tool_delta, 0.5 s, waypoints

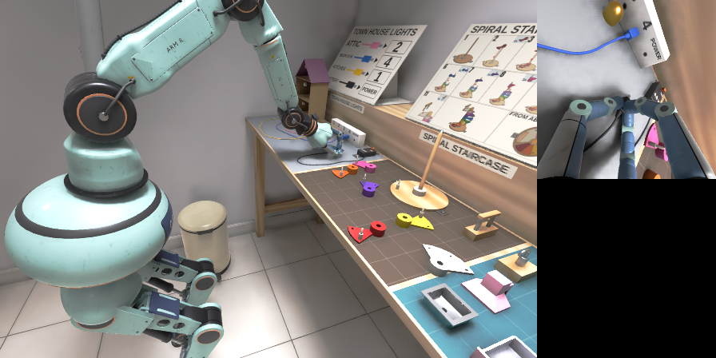R 263 373 864, 76 58 28, 58 -41 -71, 4, tips 0 -13 144, 3 2 139, -9 8 144. Base. Camera 391, 1 51 86, 100 -1 0

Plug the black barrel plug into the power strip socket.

R523514481500501501496t500514492i493496495m516485487 B500500500
